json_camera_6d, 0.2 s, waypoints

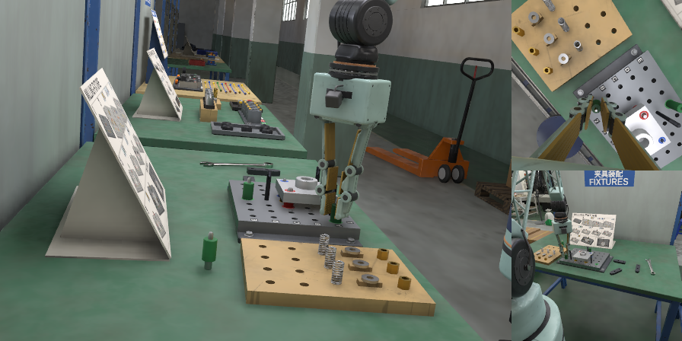R 151 63 1144, -10 97 22, -77 -22 60, 20. Camera 351, 10 -97 -22
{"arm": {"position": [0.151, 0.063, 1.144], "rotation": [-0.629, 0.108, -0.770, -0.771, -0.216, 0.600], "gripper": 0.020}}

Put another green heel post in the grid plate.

{"arm": {"position": [0.151, 0.063, 1.144], "rotation": [-0.629, 0.107, -0.770, -0.771, -0.216, 0.600], "gripper": 0.031}}
